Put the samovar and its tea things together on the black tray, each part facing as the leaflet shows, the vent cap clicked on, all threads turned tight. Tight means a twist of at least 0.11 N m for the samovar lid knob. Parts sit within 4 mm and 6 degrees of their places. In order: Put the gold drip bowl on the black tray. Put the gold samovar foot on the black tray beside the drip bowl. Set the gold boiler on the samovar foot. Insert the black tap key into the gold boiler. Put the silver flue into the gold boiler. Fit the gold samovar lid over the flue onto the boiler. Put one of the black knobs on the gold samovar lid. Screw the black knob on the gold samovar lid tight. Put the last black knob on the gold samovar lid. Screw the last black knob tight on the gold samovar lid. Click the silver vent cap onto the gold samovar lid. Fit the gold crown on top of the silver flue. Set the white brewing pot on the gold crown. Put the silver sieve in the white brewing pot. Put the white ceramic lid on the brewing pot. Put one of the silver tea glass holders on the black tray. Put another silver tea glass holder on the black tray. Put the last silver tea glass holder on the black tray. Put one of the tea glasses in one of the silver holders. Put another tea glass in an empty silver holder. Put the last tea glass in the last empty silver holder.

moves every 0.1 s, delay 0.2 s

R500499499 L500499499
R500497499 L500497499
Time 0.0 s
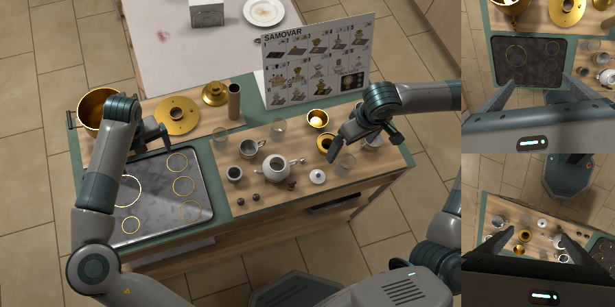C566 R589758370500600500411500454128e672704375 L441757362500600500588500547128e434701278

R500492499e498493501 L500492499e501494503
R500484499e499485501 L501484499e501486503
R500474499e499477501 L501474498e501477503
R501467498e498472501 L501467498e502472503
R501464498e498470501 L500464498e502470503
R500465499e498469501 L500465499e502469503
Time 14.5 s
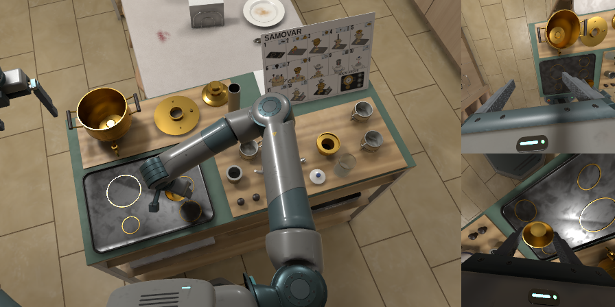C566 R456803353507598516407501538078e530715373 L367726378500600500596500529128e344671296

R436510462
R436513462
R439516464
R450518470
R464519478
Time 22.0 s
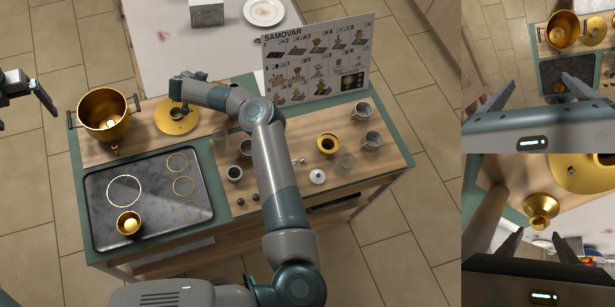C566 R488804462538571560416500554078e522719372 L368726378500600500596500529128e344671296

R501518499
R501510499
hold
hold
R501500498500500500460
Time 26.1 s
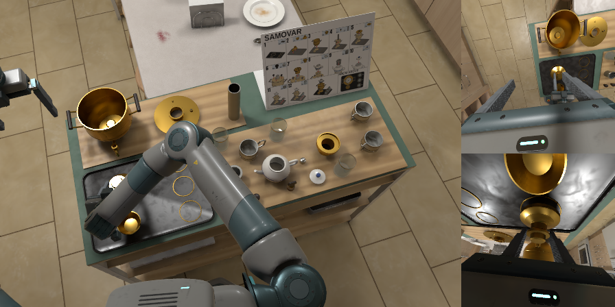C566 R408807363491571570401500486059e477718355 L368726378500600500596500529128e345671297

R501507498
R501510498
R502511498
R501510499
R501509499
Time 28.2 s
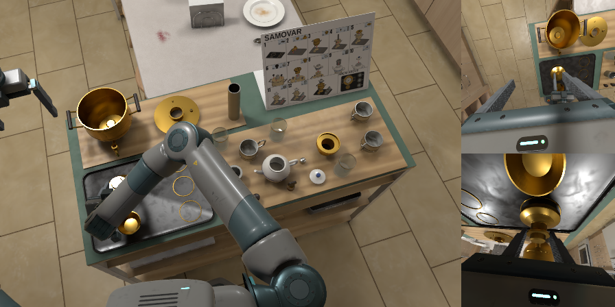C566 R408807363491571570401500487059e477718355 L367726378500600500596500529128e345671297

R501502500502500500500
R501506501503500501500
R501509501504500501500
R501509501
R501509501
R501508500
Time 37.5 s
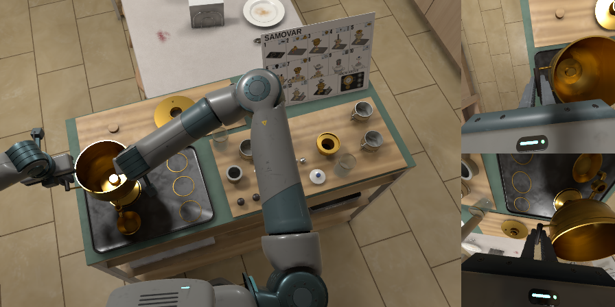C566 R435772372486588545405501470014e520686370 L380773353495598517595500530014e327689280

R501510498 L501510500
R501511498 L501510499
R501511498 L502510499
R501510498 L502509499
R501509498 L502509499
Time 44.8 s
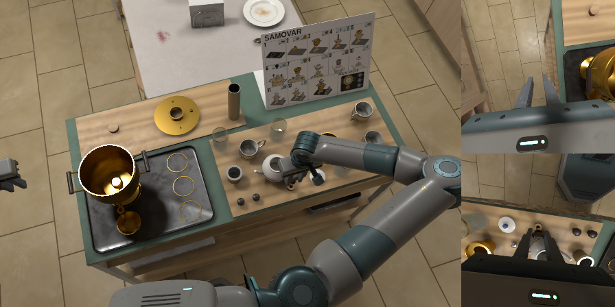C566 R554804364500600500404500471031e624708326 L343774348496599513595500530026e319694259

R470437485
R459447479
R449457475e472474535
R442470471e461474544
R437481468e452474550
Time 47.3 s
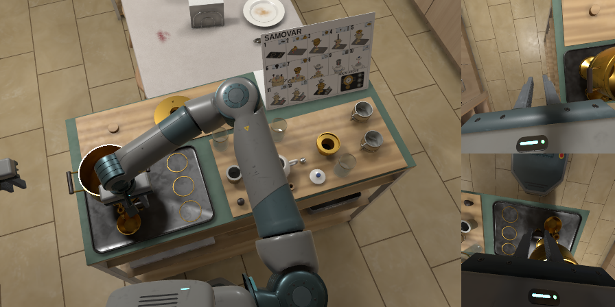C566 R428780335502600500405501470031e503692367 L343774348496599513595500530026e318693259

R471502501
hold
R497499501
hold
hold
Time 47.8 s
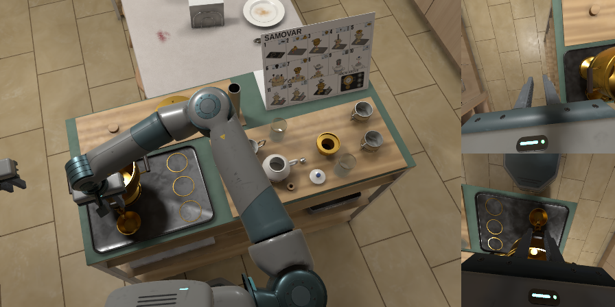C566 R415781335501600500405501470031e493694363 L343774348496599513595500530026e319693259

hold
hold
hold
R502499500
R503499500
hold
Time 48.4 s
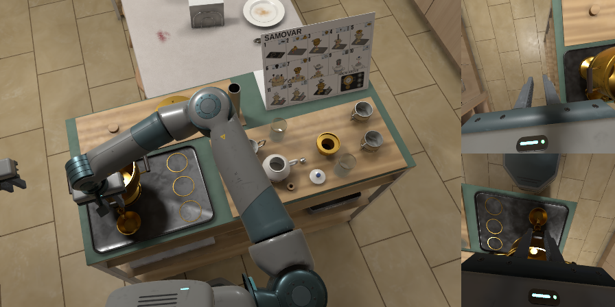C566 R415781335500600500405500470031e493694363 L343774348496599513595500530026e319693259

hold
hold
hold
R501503498500501500500
R501507498
R502511498500502500500
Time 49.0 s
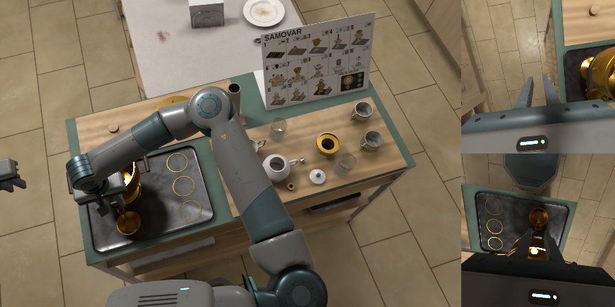C566 R416781336500600500404500470031e493694363 L343774348496599513595500530026e319693259

R502512499
R502512499
R502512499
R501513499500500501500
R501514499
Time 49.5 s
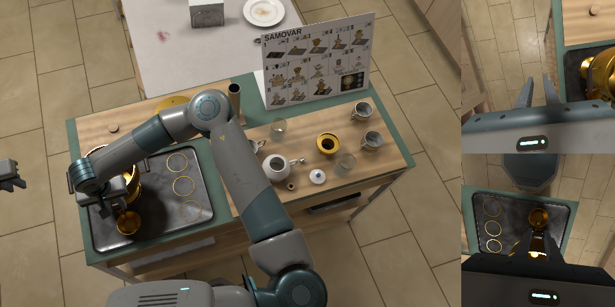C566 R416786335501600500404501472031e493697363 L343774348496599513595500530026e319693259

R501514499
R501511499
R501507499
hold
hold
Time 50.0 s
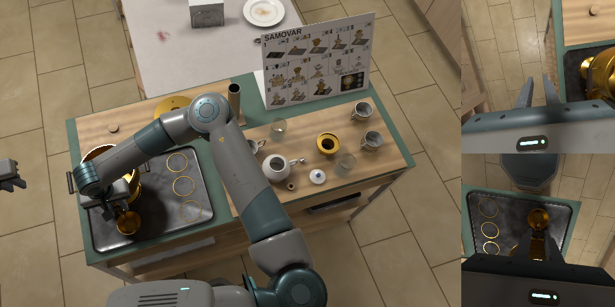C566 R416792335500600500404500472031e492700364 L343774348496599513595500530026e319693259

hold
R502500499500500500514
hold
hold
hold
R501493500
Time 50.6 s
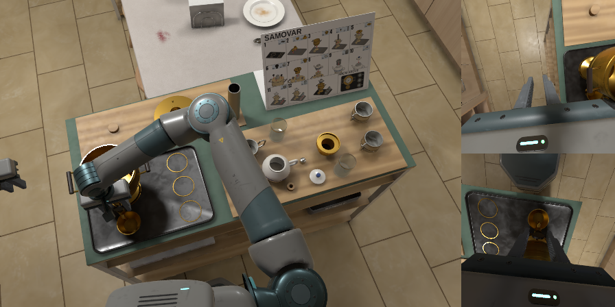C566 R416792335500600500404500472045e492701364 L343774348496599513595500530026e318693259

R501482500
R501468499
R501456499500501500500
R501445499
R501435499500502500500e505460495
R502429500500503500500
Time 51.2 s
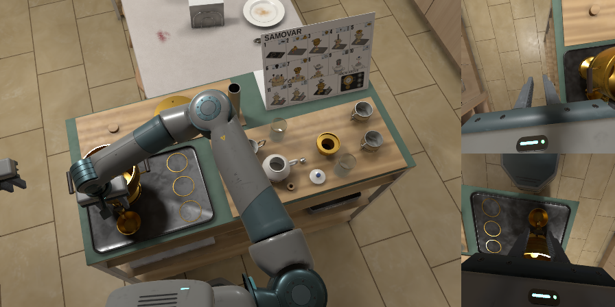C566 R416784335500600500404500472045e493696364 L343774348496599513595500530026e319693259

R505427502500504500500
R509427507500504500517
R515429514500504500500
R523436523500505500500
R531446533500505499500
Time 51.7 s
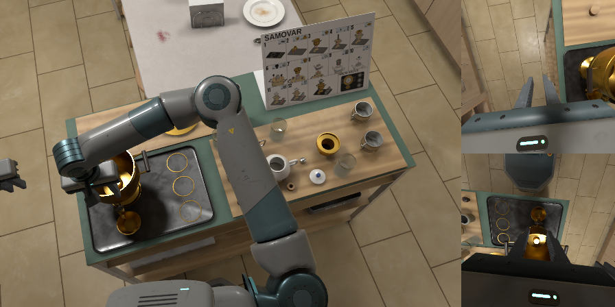C566 R417754337500600500403500477063e499676362 L343774348496599513595500530026e319694259

R539461541500505499500e542483506
R545477548500505499500e547492509
R548492552500505500500
R550503554500504500500
R550512553500504500500
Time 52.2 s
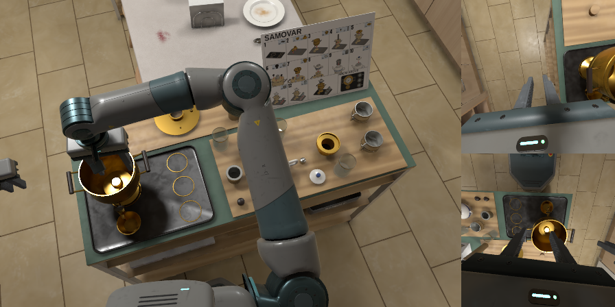C566 R428737349500600500401500483062e512669363 L343774348496599513595500530026e319693259

R549516553500504500500
R549519552500504500500
R549520552e541518506
R549520552501503499500
R549521552501503499500
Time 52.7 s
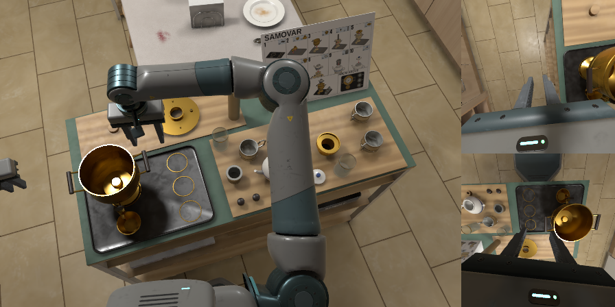C566 R449742373499600500401499489062e537677368 L343774348496599513595500530026e318694259

R549520552501504500500
R549520553500504500500
R549520553500504500500
R549521553501504500500
R549521552501503500500e521516500
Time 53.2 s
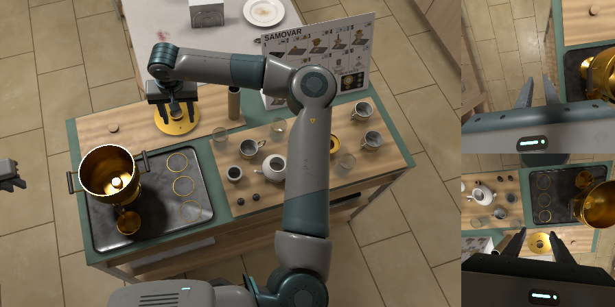C566 R468750395500600499400500494062e551684369 L343774348496599513595500530026e318694259

R549521552501503500500
R548521552501503500500
R548522552501504499500
R548524551501504499500
R547526551501504499500
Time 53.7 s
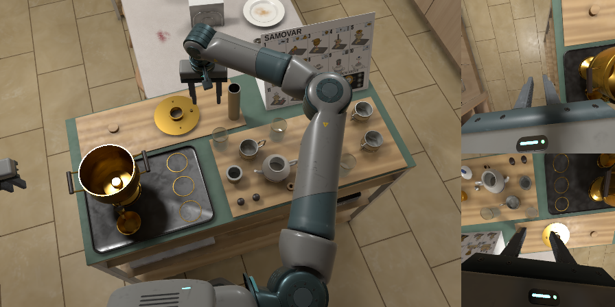C566 R487759416499600499400499498062e559691369 L343774348496599513595500530026e318694259

R542527544501504500500
R532527534
R521522521501502500500
hold
hold
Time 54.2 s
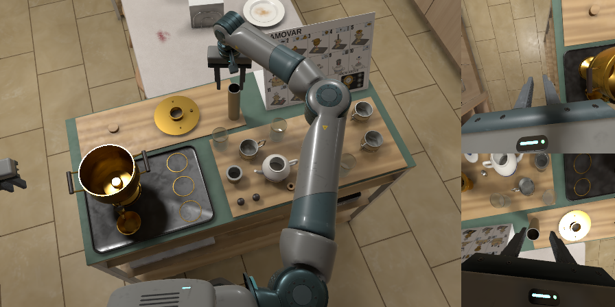C566 R504770435500600499400500503062e559699370 L343774348496599513595500530026e318694259

R501500500
hold
hold
hold
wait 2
R500499498
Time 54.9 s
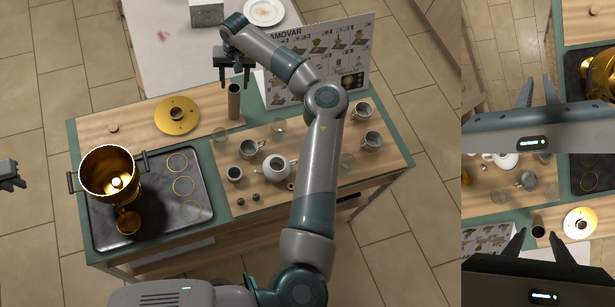C566 R505772437500600500400500504062e559699370 L343774348496599513595500530026e318694259

hold
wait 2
R501507500
R501515501
R501526501
R501532500
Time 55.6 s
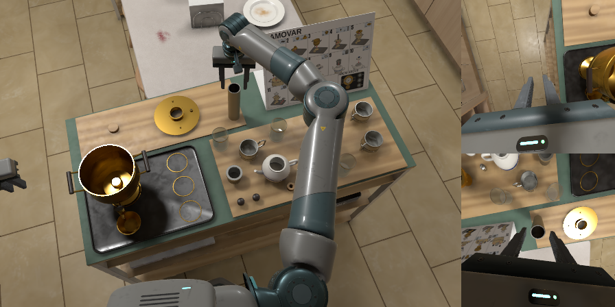C566 R505774437500600500400500504062e559700370 L343774348496599513595500530026e318694259

R501532500
R501527499
R501517499
hold
R501503499
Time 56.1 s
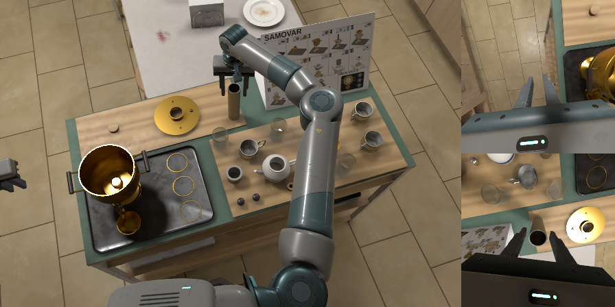C566 R505786437500600500400500504062e558707371 L343774348496599513595500530026e318694259

R501500499500500500460
R501500499500500500460
R501499499500500500460
R501499499500500500490
R501497499500500500490
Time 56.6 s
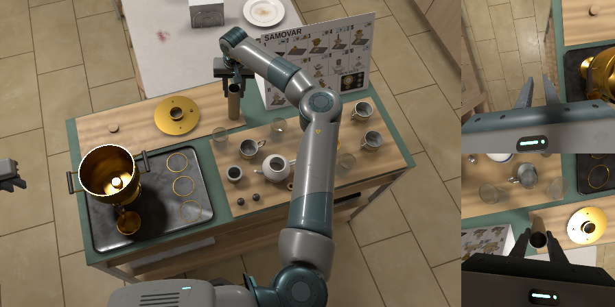C566 R505787437500600500400500504043e558707371 L343774348496599513595500530026e318694259

R501489499500500500490
R500479498
R496468495501502500500e499482499
R490461490501503500500e498478499
R477457481500506500500e494477499
R464457471500508500500e489476500
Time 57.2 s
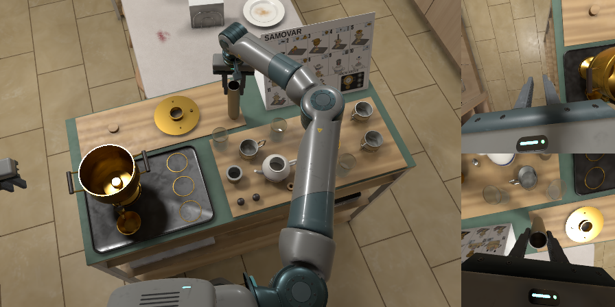C566 R504779436500600501400500505043e559702370 L343774348496599513595500530026e318694259

R454460463499509500500e485478500
R450462460500509500500e481478501
R449464458499510501500e479480501
R449465458500510501500e476479501
R449467458500510501500e472479501
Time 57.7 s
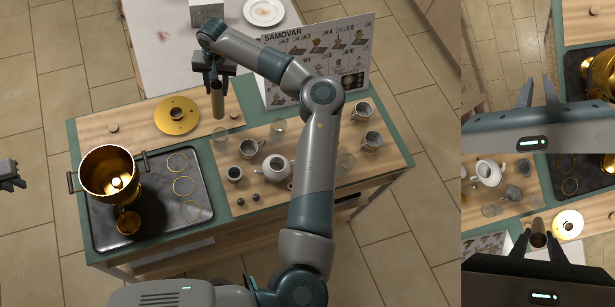C566 R487763423500600501401500517043e554693370 L343774348496599513595500530026e318694259

R448467458500509500500
R448468457499509500500
R447468457499509500500
R448468458500509500500
R448467458500509501500
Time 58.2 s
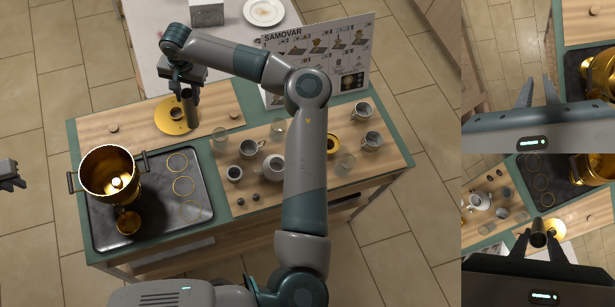C566 R465751407500600500405500530043e543684370 L343774348496599513595500530026e318693259

R448467458500509501500
R448467457500509501500e455477491
R449468457500510500500e452477489
R449468457500510500500e451478487
R448469457500510500500e450478484
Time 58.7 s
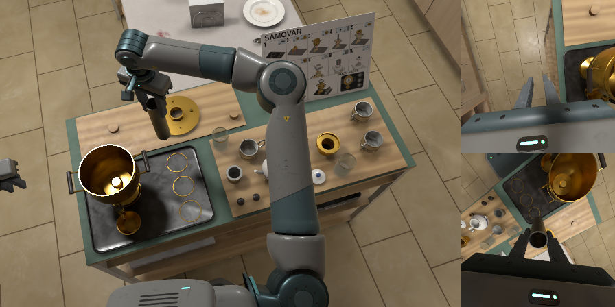C566 R444738390500600500409500542043e526675367 L343774348496599513595500530026e318694259

R448470457500509501500
R447473457500510501500
R446477456500511501500
R446489456500513500500
R449501458500513500500
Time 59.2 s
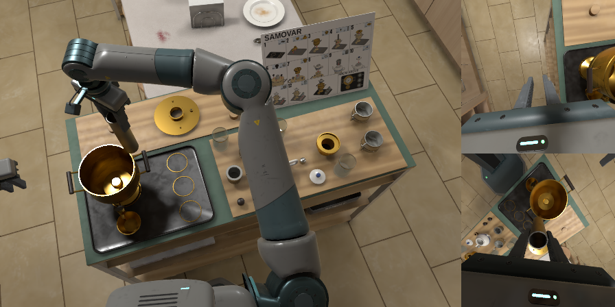C566 R424728375500600500415500553043e511667362 L343774348496599513595500530026e318693259

R463516469500512500500
R479524481500509501500
R492520492
hold
R501503498
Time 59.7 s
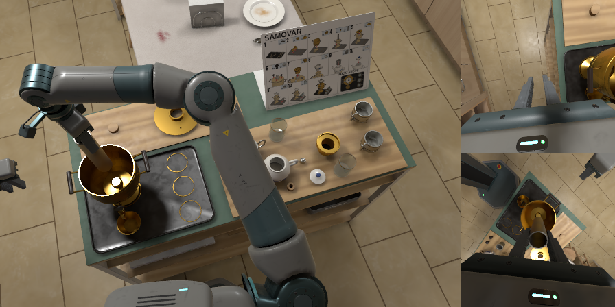C566 R408731362501600500425500566043e493667355 L343774348496599513595500530026e319693259

hold
R501499498
hold
R502501499
R503505498
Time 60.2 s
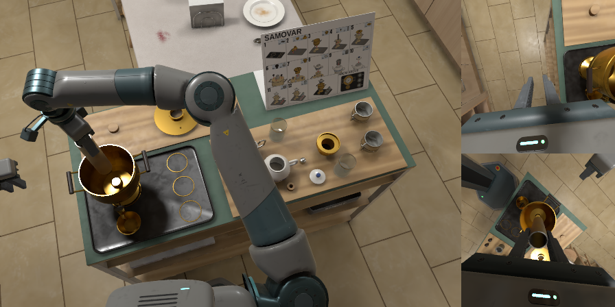C566 R407733361500600500426500567043e493668356 L343774348496599513595500530026e319693259

R503513497
R502521497
R502533498
R501546499e496523507
R502553499
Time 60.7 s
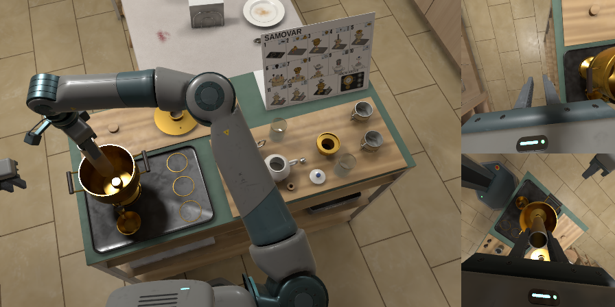C566 R407740361500600500426500567043e493672357 L343774348496599513595500530026e318693259

R502552499
R502541499
R502529498
R502519499
R502515499
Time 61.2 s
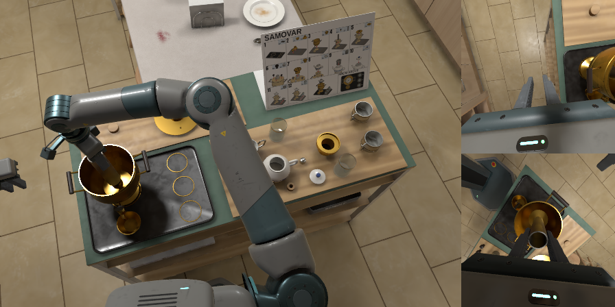C566 R407759361500600500426500567043e493681360 L343774348496599513595500530026e318693259

R501514499
R501515499
R501515499
R502514498500500500500
R502510499
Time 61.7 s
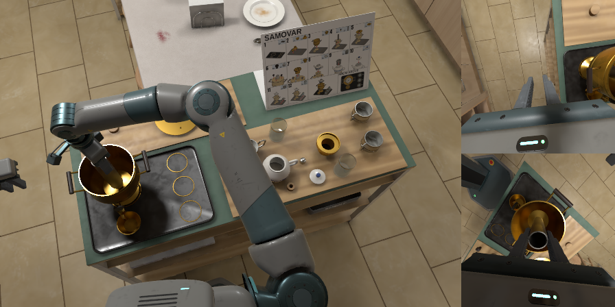C566 R407766361500600500426500567043e492684361 L343774348496599513595500530026e318693259

hold
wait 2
R501500499
hold
R501500499500500500513
hold
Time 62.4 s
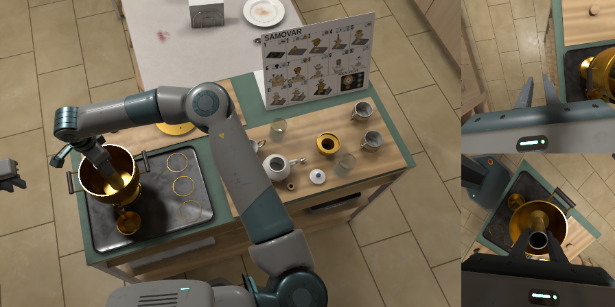C566 R408768361500600500426500567043e492686361 L343774348496599513595500530026e319693259

hold
hold
R502493499
R502484499
R502471499
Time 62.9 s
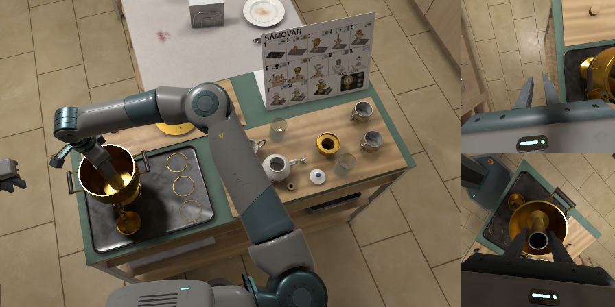C566 R407769361500600500426500567056e492686361 L343774348496599513595500530026e319693259

R502461499
R503457502499503501500
R506459507498509502500
R512472518497515503500
R519489529496520504500
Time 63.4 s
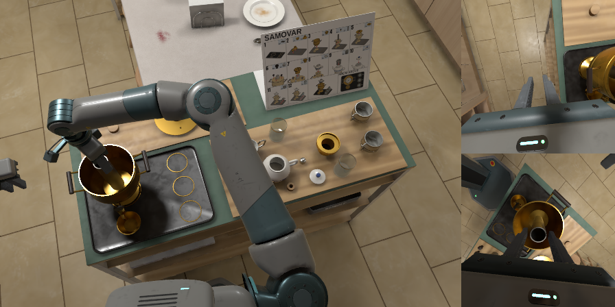C566 R408756361500600500427500568056e494679360 L343774348496599513595500530026e319693259

R525507539496522505500
R529520546496523505500
R531528549497522505500
R531533550498521505500e532524515
R531535550498521506520e530525514
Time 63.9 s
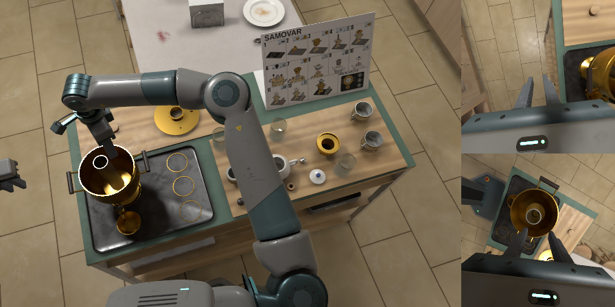C566 R416755375493600496448500586056e506683366 L343774348496599513595500530026e319693259

R531537550498520506500
R531537550499520506500
R531538551499520506500
R530537551499520505500
R530538551500520505500
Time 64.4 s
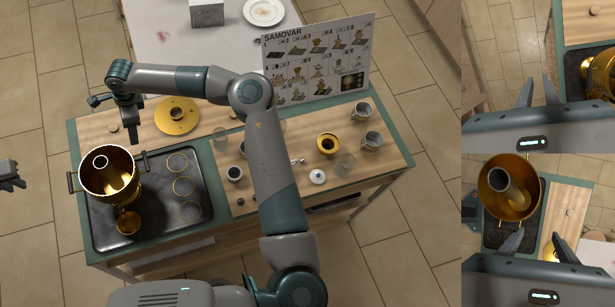C566 R427770395484599496475500597076e519693371 L343774348496599513595500530026e318693259

R530538550500520506500
R531539550501520506500
R530540549501520506500
R529542549501521506500
R528545547502521506500
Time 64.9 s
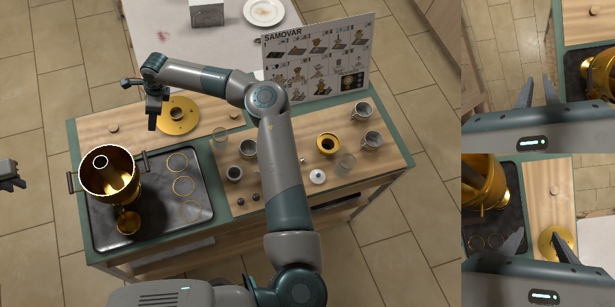C566 R439786416476597500502501600076e528705373 L343774348496599513595500530026e318693259

R526548544502521506500
R521546535502520506500
R515541524502517505500
R509530514502512503500
R504517506
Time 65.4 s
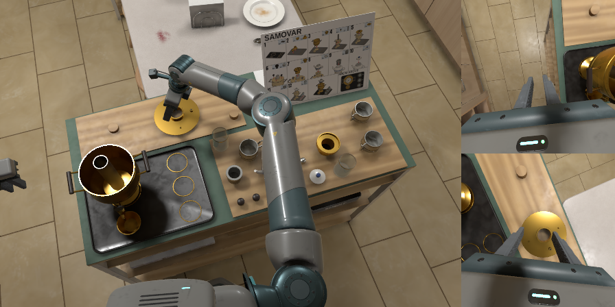C566 R449804434470595509530501595076e531719372 L343774348496599513595500530026e318694259

hold
R501501499
hold
hold
hold
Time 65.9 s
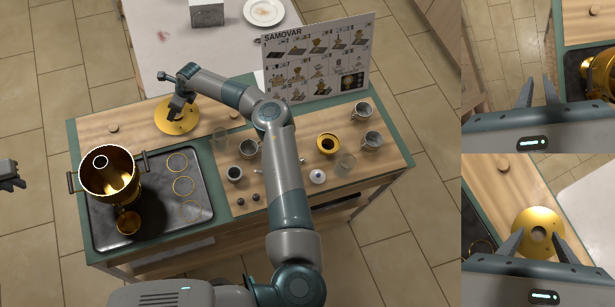C566 R450811436469594512538500593076e531721372 L343774348496599513595500530026e318694259

hold
hold
R502498499
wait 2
R502506501501500501500
R502514502
R502521501
R501522500
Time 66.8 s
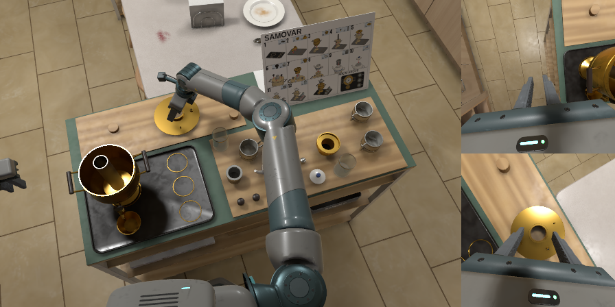C566 R450812437468594513538500593076e531722372 L343774348496599513595500530026e318694259

R501516499
hold
hold
R501499499500500500460
R501499499500500500460
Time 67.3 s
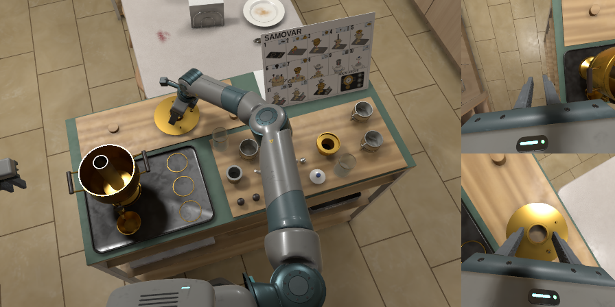C566 R450818437468594513538500593076e530726371 L343774348496599513595500530026e318694259

R501499499500500500460
R502499499500500500490
R502497499500501500490
R502488499500502500490
R502475499501505500500
R501455500501510501500e509468505
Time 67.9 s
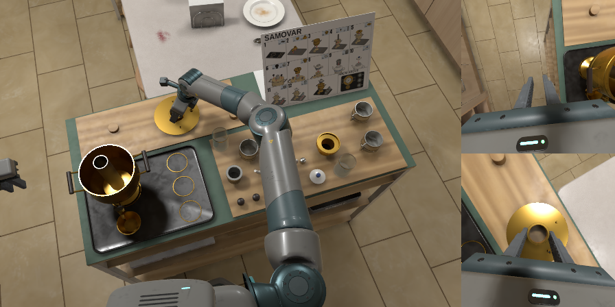C566 R450818437468594513538500592057e530726371 L343774348496599513595500530026e318694259

R501438499500515501500e509456506
R500428497500519500500e508446504
R498425493500521500500
R495427487500523500500
R492430482500524500500
